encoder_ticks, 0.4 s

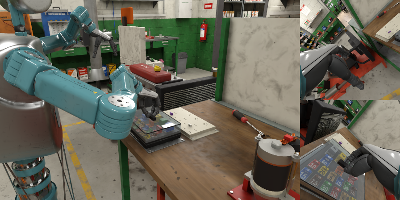R joints 67 55 -68 129 -146 83 -110, 489 -210 90, 10 0 -99, 99 -2 10, 9, tips 15 34 124, 24 58 125, 6 58 125. L joints 97 47 -56 128 73 -109 71, 442 187 288, 0 0 -100, -100 0 0, 96, tips 15 12 123, 21 -106 124, 4 -106 125. Torso joints 287. Base. Camera 72 -958 480, 45 82 -36, 87 -49 -2
2811,2676,1275,3518,383,2987,802,9,15,34,124,24,58,125,6,58,125,3157,2579,1415,3502,2875,811,2851,96,15,12,123,21,-106,124,4,-106,125,287,0,0,2048

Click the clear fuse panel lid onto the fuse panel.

2785,2676,1260,3502,351,2962,808,0,16,51,119,22,50,123,6,49,121,3157,2575,1413,3496,2871,812,2848,96,15,12,123,21,-106,124,4,-106,125,287,0,0,2048
